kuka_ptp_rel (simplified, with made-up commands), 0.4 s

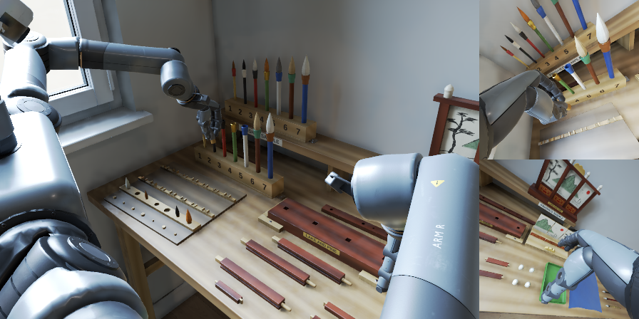R joints 40 93 -31 112 -103 63 -144, 538 -279 263, 0 0 -100, 100 0 0, 96, tips 17 -13 122, 29 106 123, 6 107 125, -18 107 121. L joints 64 104 -73 103 -107 51 -125, 546 439 203, 1 0 -100, -88 -48 0, 9, tips 16 -34 124, 25 -60 125, 6 -58 125, -14 -43 56. Torso joints 649. Base. Camera 113 -542 711, 41 77 -49, 87 -49 -5

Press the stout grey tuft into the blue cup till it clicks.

R: PTP_REL {A1 0.07, A2 -0.13, A3 -0.04, A4 -0.07, A5 -0.07, A6 0.09, A7 -0.02}
L: PTP_REL {A1 2.26, A2 -10.11, A3 3.88, A4 -18.42, A5 11.82, A6 -1.60, A7 -14.31}
L: GRIP(0.0)
L: SET_thumb({thumb_x 0.5, thumb_y -4.4, thumb_z -0.8})
L: SET_index({index_x 0.0, index_y 2.4, index_z -0.5})
L: SET_middle({middle_x 0.0, middle_y 1.6, middle_z -1.1})
